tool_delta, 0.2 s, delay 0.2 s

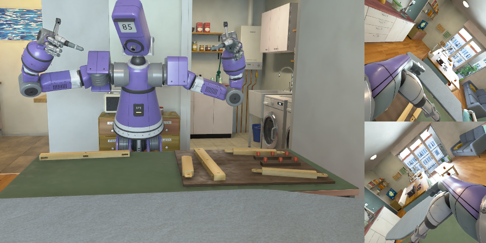R -406 -50 1259, 90 30 -33, -34 0 -94, 96, tips 15 -12 123, 21 106 124, 4 106 125, -13 107 122. L 179 -56 1479, -65 30 -70, -76 -16 63, 96, tips 15 12 123, 21 -106 124, 4 -106 125, -13 -107 122. Base. Camera 1243, 0 17 99, 100 -1 0

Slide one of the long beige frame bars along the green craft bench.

R500499499 L500501499500500500500 B509505471
